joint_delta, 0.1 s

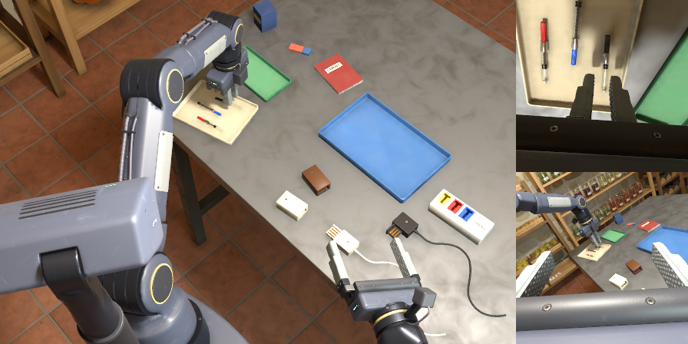R joints -16 10 -17 136 100 59 49, 388 -22 1113, 41 91 -7, 85 -41 -34, 110. L joints 34 48 -3 56 -16 65 82, 516 552 864, 0 0 -100, 93 38 0, 17. Torso joints 507. Camera -40 -347 2158, 31 45 -84, 79 -62 -4

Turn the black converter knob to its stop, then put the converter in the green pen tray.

L500503499498501499505500
